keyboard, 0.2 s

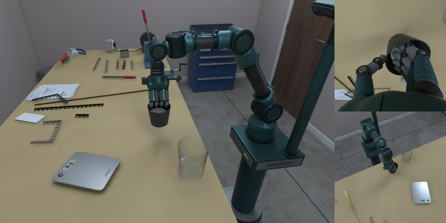R -45 495 875, 0 100 0, 15 0 -99, 13, tips 0 -18 144, 35 20 147, 12 13 146, -12 13 146, -35 18 147. Camera 681, 0 53 85, 100 1 0

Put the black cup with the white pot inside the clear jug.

> d11 r24 s22 q3 x13
